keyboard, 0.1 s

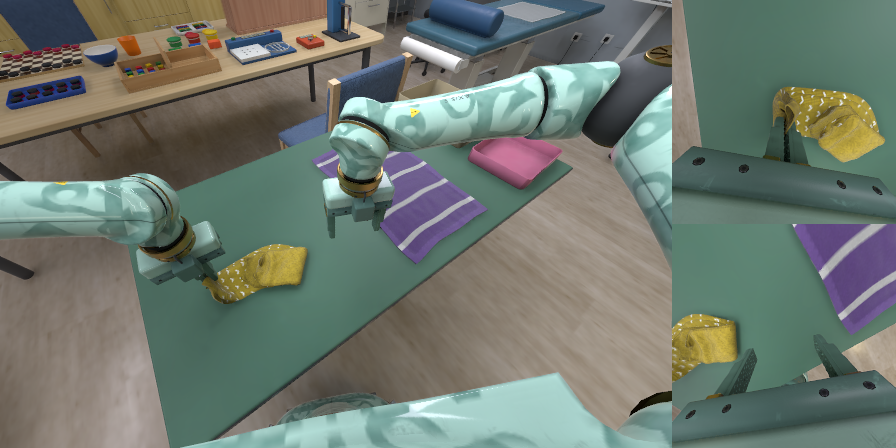R 36 397 290, 0 100 0, 98 0 20, 80. L -248 444 208, 2 100 2, 86 -3 52, 3. Base. Head -9 53. Camera 1311, 0 80 60, 100 0 0

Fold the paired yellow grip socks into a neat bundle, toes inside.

L> d14 r4 w8 e2 x3
